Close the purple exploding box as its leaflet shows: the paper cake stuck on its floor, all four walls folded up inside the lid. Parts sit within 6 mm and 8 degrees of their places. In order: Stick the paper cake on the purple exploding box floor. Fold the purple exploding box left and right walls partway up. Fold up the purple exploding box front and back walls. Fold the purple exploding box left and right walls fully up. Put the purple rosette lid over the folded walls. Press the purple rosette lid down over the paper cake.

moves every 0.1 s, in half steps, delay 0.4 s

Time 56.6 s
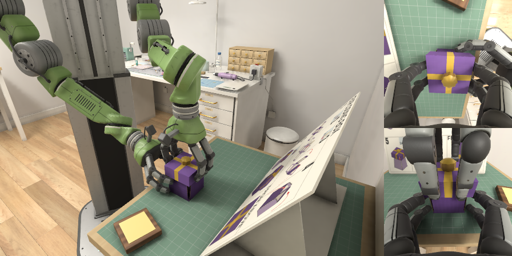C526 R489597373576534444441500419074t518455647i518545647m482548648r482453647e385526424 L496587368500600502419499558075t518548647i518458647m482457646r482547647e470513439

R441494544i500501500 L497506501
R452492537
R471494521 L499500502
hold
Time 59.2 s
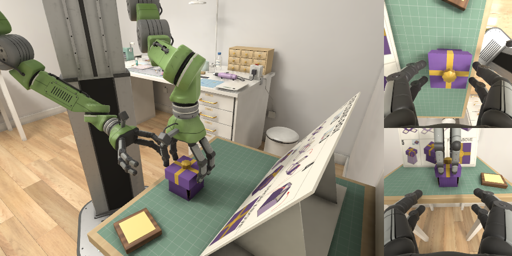C526 R467593390576534444441500419100t518442647i518558646m482558647r482442647e361522429 L496585368501600502419499558096t518558647i518446647m482446647r482556647e470513439

L499466502
L499482502
hold
hold
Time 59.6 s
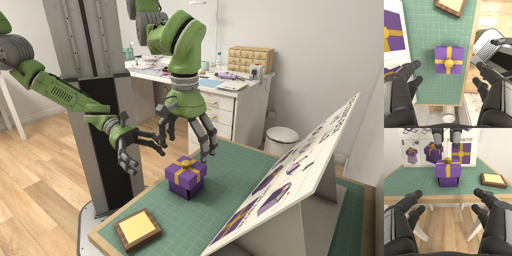C526 R467593390576534444441500419100t518442647i518558646m482558647r482442647e361522429 L496569368501600501419500558108t518563647i518439647m482438647r482562647e469507440

hold
hold
hold
hold
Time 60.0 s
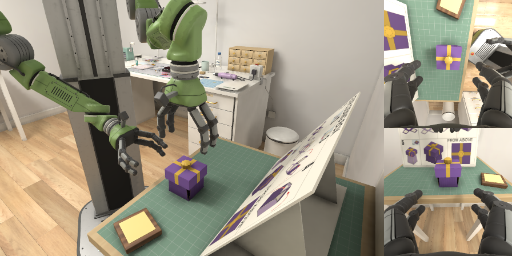C526 R467594390576534444441500419100t518442647i518558646m482558647r482442647e361522429 L496565368500600502419499558107t518562647i518439647m482438647r482562647e469505440

hold
hold
hold
hold
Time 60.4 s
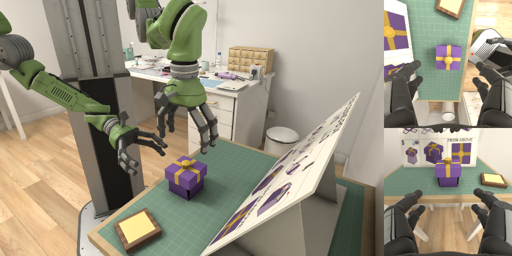C526 R467593390576534444441500419100t518442647i518558646m482558647r482442647e361522429 L496565368500600502419499558107t518562647i518439647m482438647r482562647e469505440

hold
hold
hold
hold
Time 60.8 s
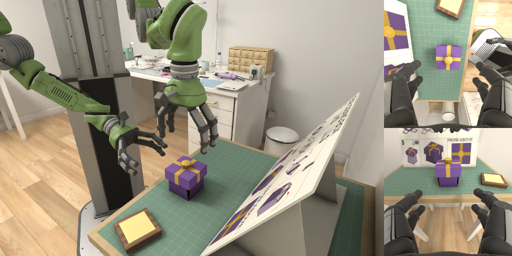C526 R467593390576534444441500419100t518442647i518558646m482558647r482442647e361522429 L496565368500600502419499558107t518562647i518439647m482438647r482562647e469505440

done
